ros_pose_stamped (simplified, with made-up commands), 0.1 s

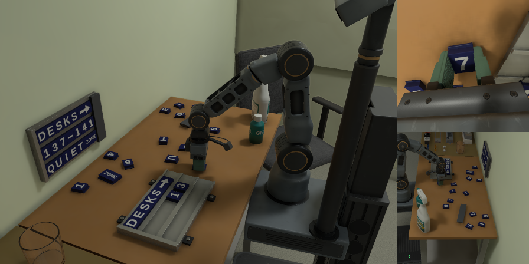R 371 49 19, 1 0 -100, -15 99 0, 33. Base. Camera 111 970 690, 24 -84 -49, -96 -27 0
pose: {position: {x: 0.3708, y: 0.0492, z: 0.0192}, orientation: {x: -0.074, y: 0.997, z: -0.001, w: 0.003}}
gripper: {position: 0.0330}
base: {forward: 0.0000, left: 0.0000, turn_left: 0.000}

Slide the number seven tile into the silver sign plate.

pose: {position: {x: 0.3708, y: 0.0492, z: 0.0352}, orientation: {x: -0.083, y: 0.997, z: 0.003, w: 0.003}}
gripper: {position: 0.0240}
base: {forward: 0.0001, left: 0.0000, turn_left: 0.001}
